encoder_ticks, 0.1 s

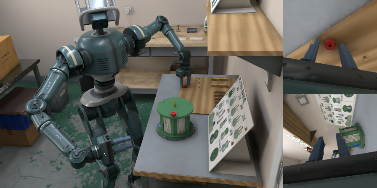R joints 65 54 -85 64 3 66 -22, 565 -239 186, 27 96 -1, -1 -1 -100, 30. L joints 81 116 -115 125 -107 61 6, 188 479 28, 0 0 -100, 11 99 0, 47. Torso joints 450. Base. Camera 1310 -680 905, -71 50 -50, 62 78 -8
2787,2667,1079,2778,2078,2794,1800,30,2968,3369,744,3467,836,2740,2116,47,450,0,0,2048

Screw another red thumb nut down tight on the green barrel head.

2787,2667,1079,2778,2078,2794,1800,30,2964,3360,731,3461,828,2725,2121,47,451,0,0,2048
